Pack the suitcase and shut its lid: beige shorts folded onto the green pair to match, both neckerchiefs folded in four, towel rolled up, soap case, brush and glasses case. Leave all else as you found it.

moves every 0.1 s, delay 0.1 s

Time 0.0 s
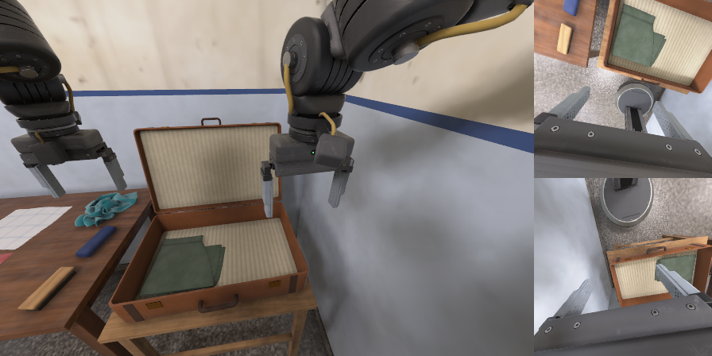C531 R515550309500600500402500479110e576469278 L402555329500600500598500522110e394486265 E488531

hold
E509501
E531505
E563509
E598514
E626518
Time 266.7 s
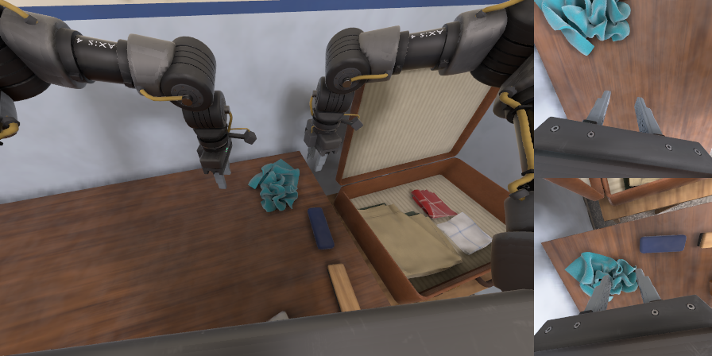C549 R537597351500600500528500404044e589510324 L468597334500600500493500400044e414509311 E494549

hold
hold
hold
hold
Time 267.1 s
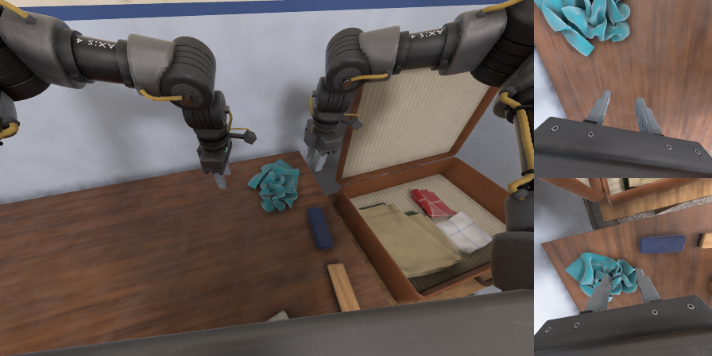C549 R537597352500600500528500404044e589510324 L468597334500600500493500400044e414509311 E494549

R497502506500503501500 L499503502500501500500 B500500500
R493505513500507503500 L498508505500503500500
R489509522500512505500 L498514510500504500500
R486512528500515506500 L498517513500505500500
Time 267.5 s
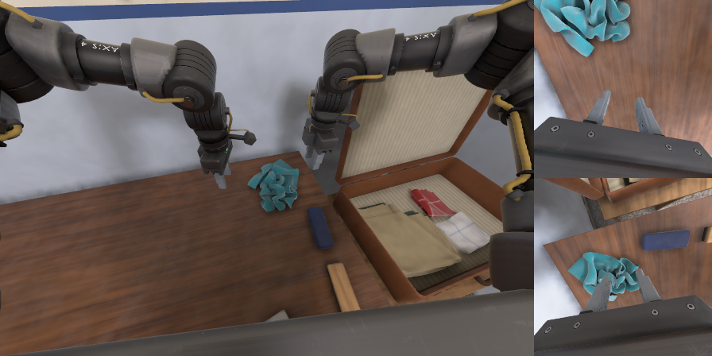C549 R535598355497600500522501402044e588511325 L468599336500600500491500400044e414510312 E494549

R486514531500517506500 L499519514500506500500
R486516530500517506500 L499519513500506500500
R486516529501517507500 L500519513500506500500
R487517528501517507500 L500518514501506500500
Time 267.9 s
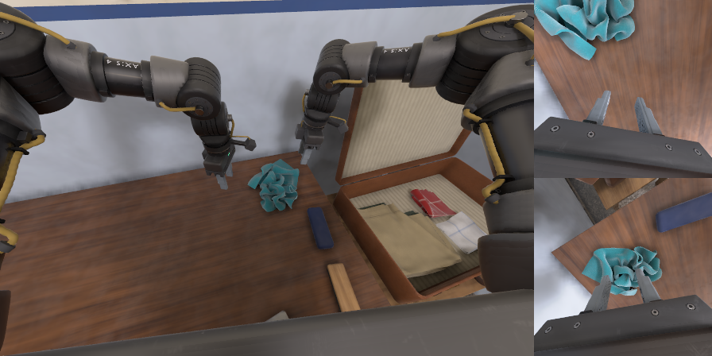C549 R529604367489599501499501400044e584519329 L467607341500600499483499401044e416515314 E494549

R489517528501517507500 L501519513501506500500
R489519528501517507503 L503519513501507500500
R489519526501517506500 L505519514500509500500
R490520525502517505500e493519505 L507518515500511500500
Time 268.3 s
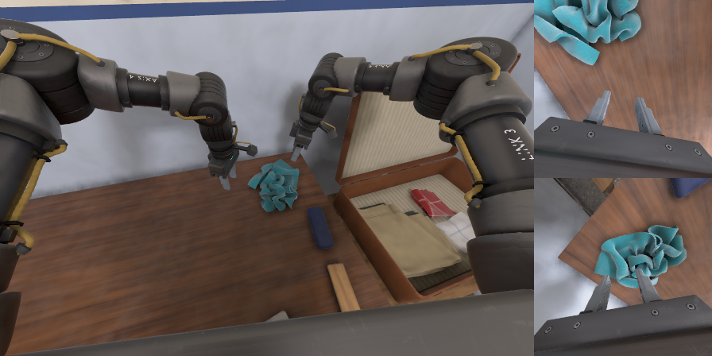C549 R524612378480598505475500403044e581528332 L468615346500600500474500404044e419521316 E494549

R491521526503517505500e492519505 L511519516500513500500
R492522525504517505500 L515519517501514500500
R493524525504518505500 L520519518501514500500
R494526524504518505500 L523519519501514499500
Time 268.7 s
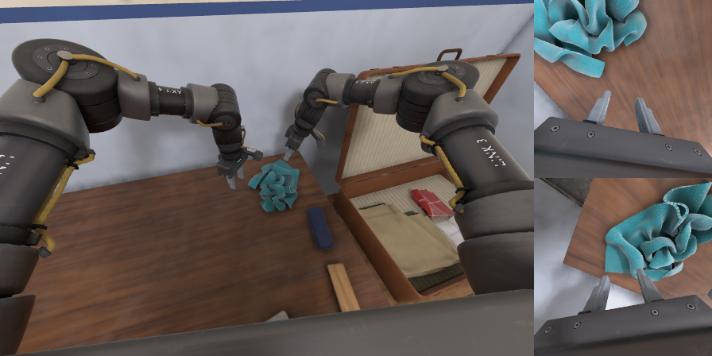C549 R520621388476596514453501412047e578536334 L473623353500600500456500410044e427526319 E494549

R494527523503517505500 L526519520500514500500
R494526521503516505500 L527519520500514500500
R496522518503514504500 L524516517501511500500
R498517513503511503500 L518511513501508500500
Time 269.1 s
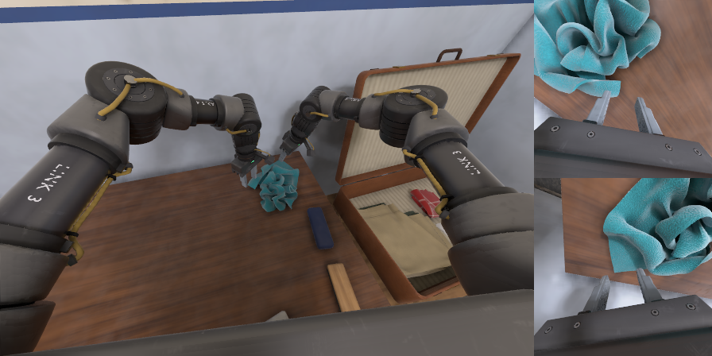C549 R518632397474594523433500426047e574547336 L483630361500600499440499420044e441534321 E494549

R498508506 L510505506
hold
hold
hold
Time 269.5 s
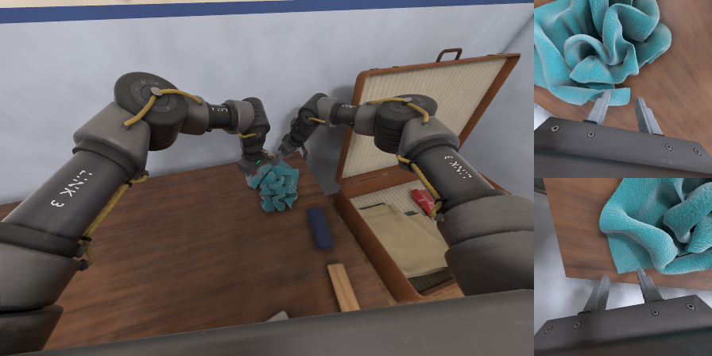C549 R517635400474593527428500431047e573551336 L486632364500600500436500423044e449537320 E494549

hold
R499502501 L499503500
R498503503 L499506499500500500503
R496506504 L498510498
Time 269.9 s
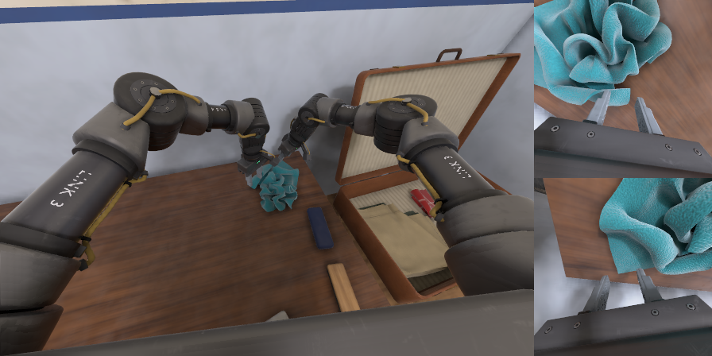C549 R517635400474593527428500431047e573551336 L486633364500600500436500423044e448537320 E494549

R495508505 L498513498
R496510504 L498515498
R497510503 L499514499
R499511501 L499514499
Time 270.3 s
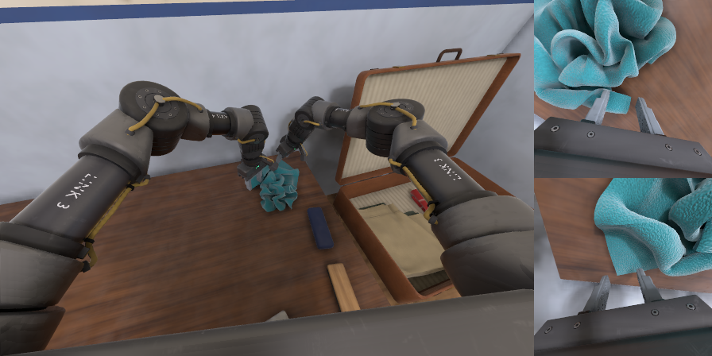C549 R516639402474593527428500430047e569554336 L486638363500600500436500423047e448541321 E494549

R499512500 L500514499
R500511500 L500512499e499512502
R500509500 L500509500e499512502
Le499510501
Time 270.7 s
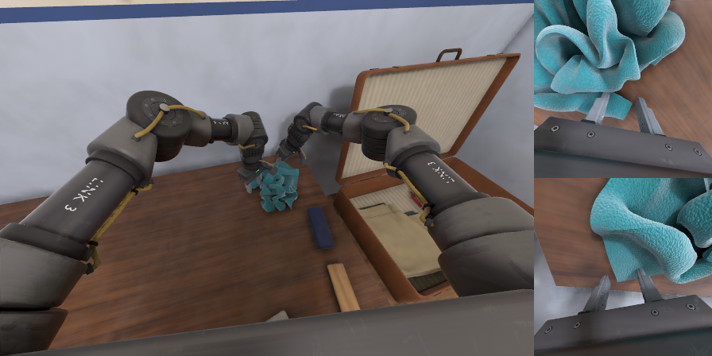C549 R515643402474593527428500431047e567557336 L485643363500600500436500423046e448545321 E494549

hold
R500502501
hold
hold
R499502500500500500495 L501505500499501500495
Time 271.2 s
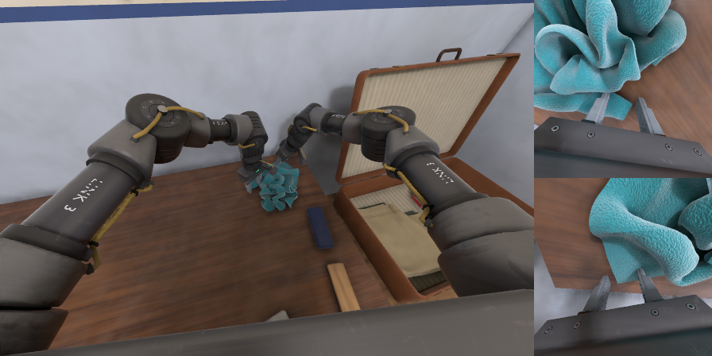C549 R515643403474593527428500431047e567558336 L485642363500600501436501423046e447546322 E494549

R499502500500500500489 L502505501499500500489
R499502499 L502505501
R498502499500500500484 L501505500498500501493
R499502499 L501505501
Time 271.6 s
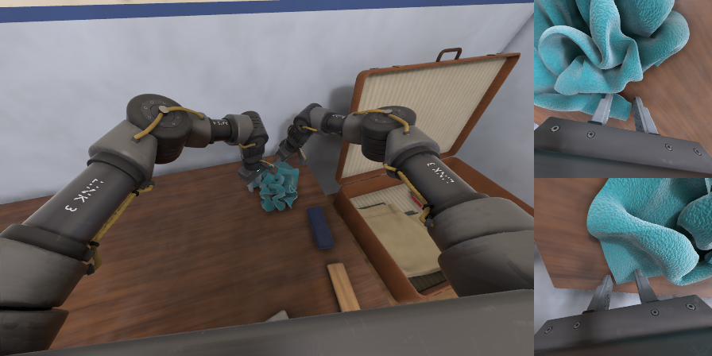C549 R515643402474593527428500430036e567558336 L486642364501600502436502423035e448546322 E494549

R499502499500500500493 L501505501498500500494
R498502499 L501505501499500500500
R498502500500500499494 L500505500499500500494
R498502499 L501505501
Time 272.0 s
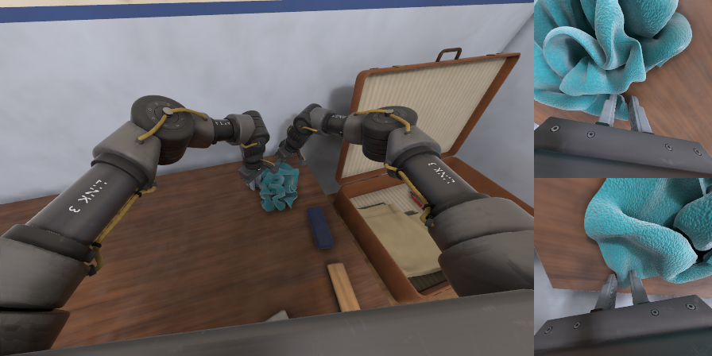C549 R514643402474592527428500430023e568558336 L487642365501600501436501423023e449547322 E494549

R499502499499500500494 L501505501498500501494
R498502499 L501505501
R498502499500501500497 L501505501499500501496
Re499498501
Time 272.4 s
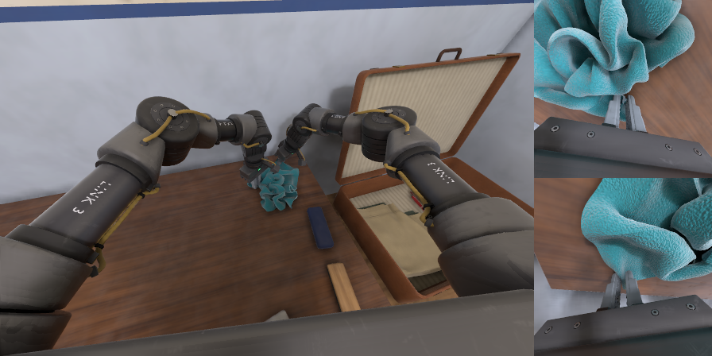C549 R514643401474593527428500430011e567558336 L487642365500600501436501423011e451547321 E494549

R498502499500500500495 L501505501
R498502499
L502505502
R499502500
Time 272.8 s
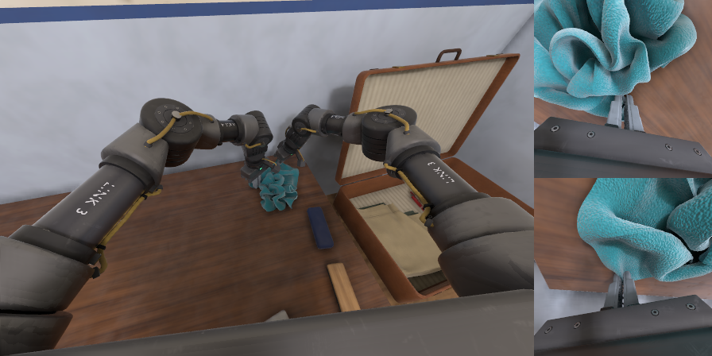C549 R513643400474593527428500431004e568557336 L488643366500600501436500423006e453548321 E494549

hold
hold
R500495499499499499500 L500498500499501499500
R501487497499498499500 L499491499
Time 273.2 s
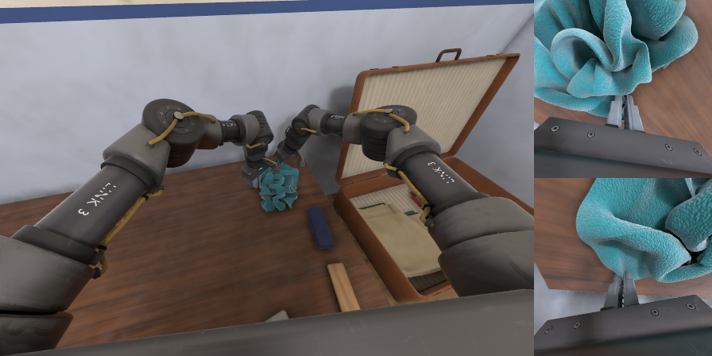C549 R513643400474593527428500431004e567557336 L488643366500600501436500423006e453548321 E494549

R502476494499496499500 L497480498500502500500
R502468491499495499500 L495470497500502500500
R502464489499494499500 L494465495500502500495
R501467489498493498500e504474499 L493467493500502500500
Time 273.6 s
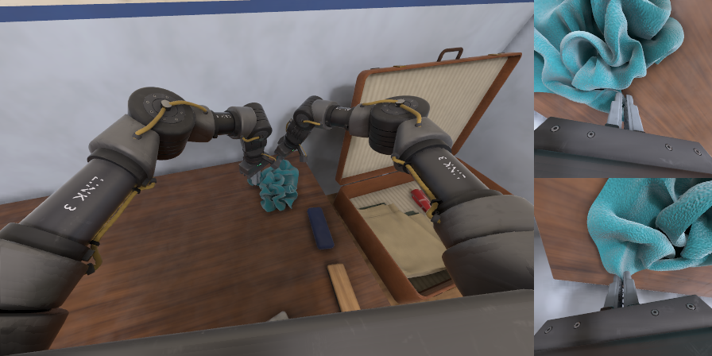C549 R514635397474593525431500427004e571551336 L487635365500600500434500425006e450542320 E494549

R501470489498490497500e502474499 L491469493500504500500
R500471488498488496500e499472498 L489471492499505500500
R498471487498486496500e496475498 L487471490499506500500
R497472484497486495500e493475497 L486472487500506500500
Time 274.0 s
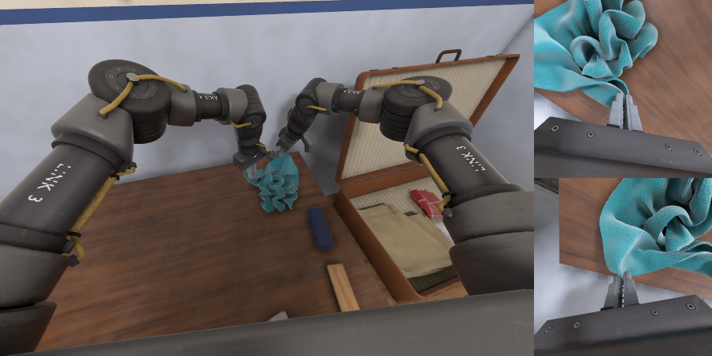C549 R514623393474595520441501419004e573541335 L484623362500600500431500428004e443532320 E494549

R495471484497486496500e492476497 L482471486500506500500
R494473483497486495500 L481472484499506500500
R493474483498485495500 L480473484499506500500
R492474483498485496500 L480474484500506500500
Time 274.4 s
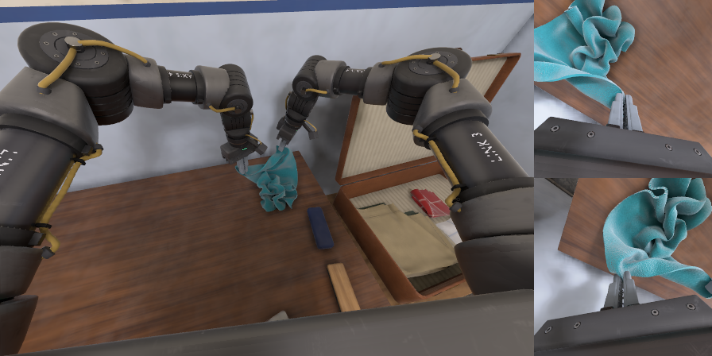C549 R512611387477597512458501409004e570530334 L477611357500600500425501434004e432521318 E494549

R492473483498486496500 L479474485500507500500e476475489
R491473483498486496500 L480473485499507500500
R491474483498485495500 L480473486499506501500
R491473483499485495500 L480472486500505501500
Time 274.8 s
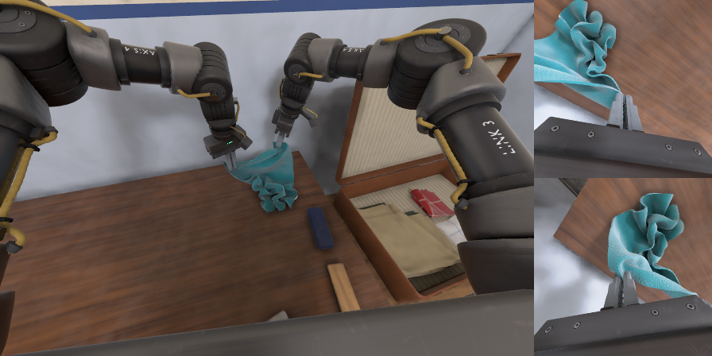C549 R509600380481598505477501403004e565522332 L469600351501600500419501441004e422512314 E494549

R490473483500485495500 L481473488500505500500
R489473483500484495500 L481473488499505500500
R489473483500483495500 L480473488499505500500
R488474484501484495500 L479473488500505501500
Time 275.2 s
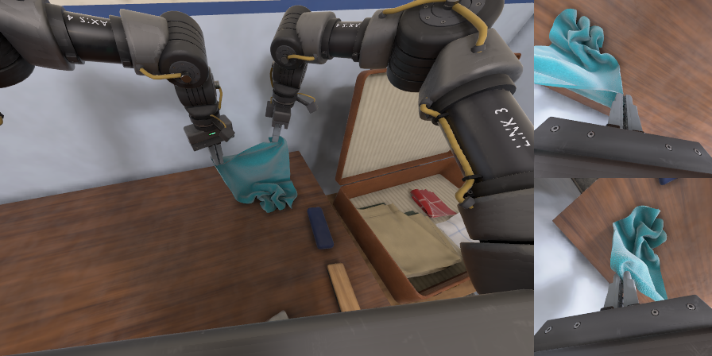C549 R505589373487599501498501400004e559512329 L461589345501600500415501447004e414504308 E494549

R487473483501484495500e478471483 L479473488500504501500e486474478
R487473483501484495500e476470480 L479474487499504501500e489472476
R488473483501484495500e476472480 L479473487499504501500
R489474483501484495500 L478473488500505500500
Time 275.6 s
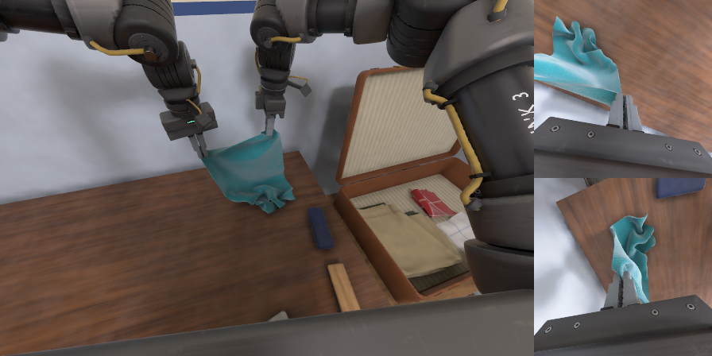C549 R500578366493600500521501402004e550501322 L454578341501600500412501452004e407494299 E494549

R490474484500484495500 L478473489500505501500
R492473484500484495500 L478474488499504501500
R493473485501483496500 L478474487499504501500e491482477
R495473484501482498500 L478474487499504502500e494477473
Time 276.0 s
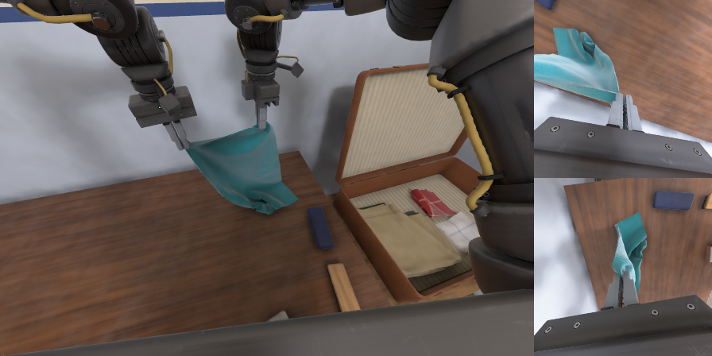C549 R494567359498600499542500409004e542493315 L446567336502600501409502459004e401487291 E494549

R496473484501482499500 L477473487499504502500e496478472
R498474485501483498500 L477474487499503502500
R500479489501485498500 L478479489499502503500
R502485493501489497500 L480485492499501503500
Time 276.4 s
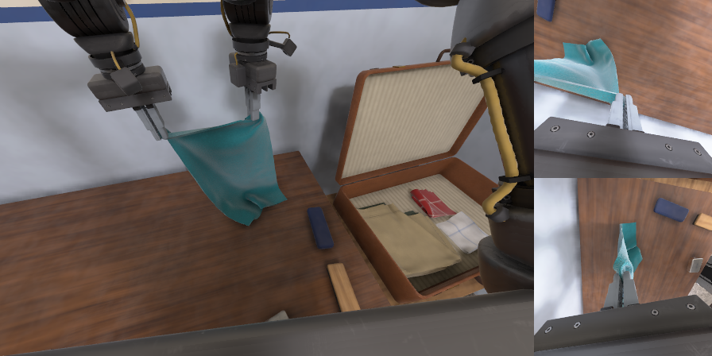C549 R490556352498600499563501422004e539485307 L439556332503600501406503465004e397480281 E494549

R506493498501494497500 L485493495
R509498502 L490498498
hold
hold
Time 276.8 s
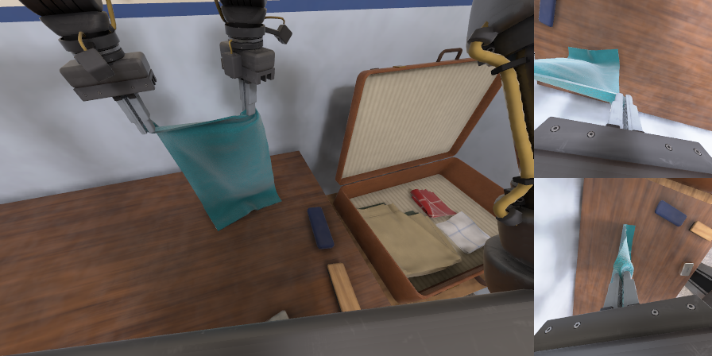C549 R488552349497600499571502429005e539483304 L436552330504600501405504468004e396478277 E494549

hold
hold
R509501503
hold
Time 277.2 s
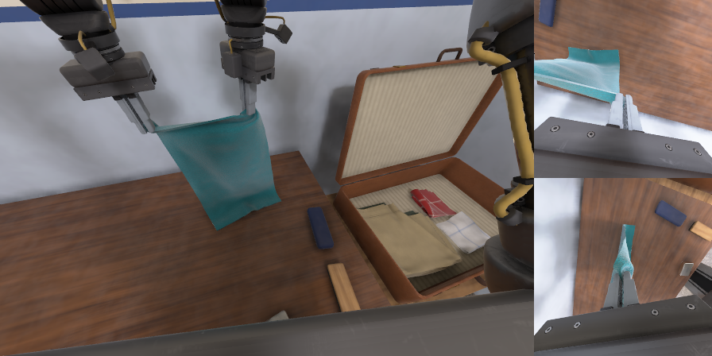C549 R488552349497600499571502429005e539483304 L436552330504600501405504468004e396478277 E494549

hold
hold
hold
hold
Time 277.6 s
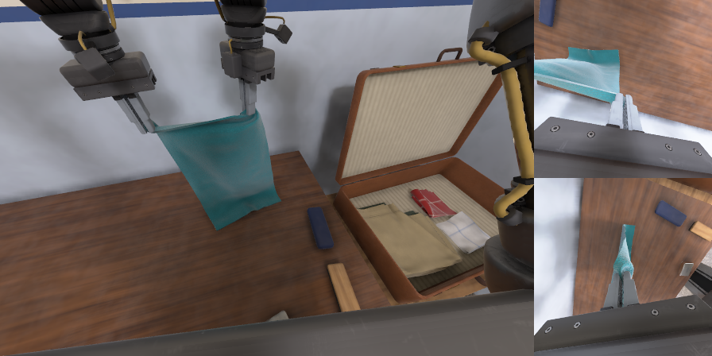C549 R488552349497600499571502429005e539483304 L436552330504600501405504468004e396478277 E494549

R509501503501497496500 L492501498499498504500
R509501502501493496500 L492501498499499504500
R508500500501488496500 L493501498
R508500499502485497500 L494501498499500504500
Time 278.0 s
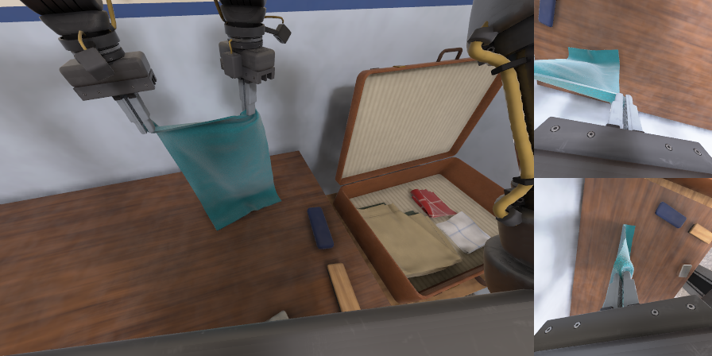C549 R488552348497600499574501433005e539482304 L436552329503600501405504469004e396478277 E494549

R508500498502483497500
R508500498501482497500 L495500499499500503500
R507500498501482497500 L495500499499500503500
R506500498501482497500 L495500499499501503500
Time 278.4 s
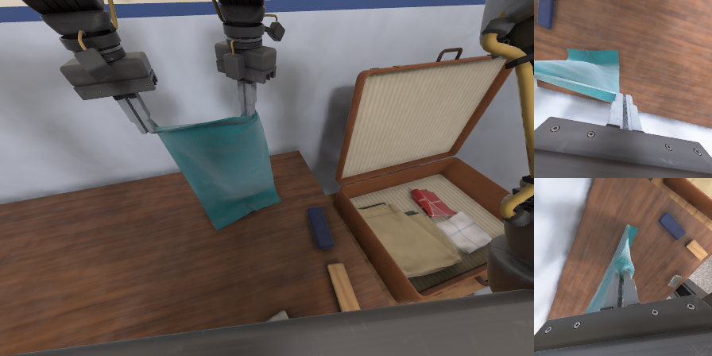C549 R488551347497600499587502451005e539480302 L437551329503600501404503471004e397478277 E494549

R505500498501482497500 L495500499
R505500497501482497500 L496500499500500503500
R505501497501482498500 L497500499500501503500
R505500497501481498500
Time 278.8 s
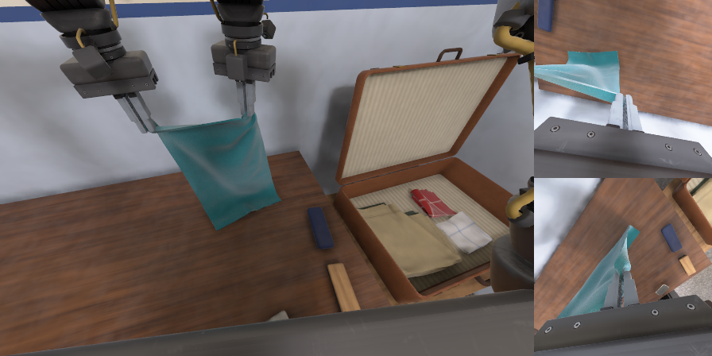C549 R488551345498600499596502473005e540479300 L437551329503600500404503473004e397477277 E494549

R505500497501481498500 L497500500500501503500
R504500497500482497500 L497500500500501502500
R504500498500485498500 L497500500
R504500498500489498500 L496500500499500502500
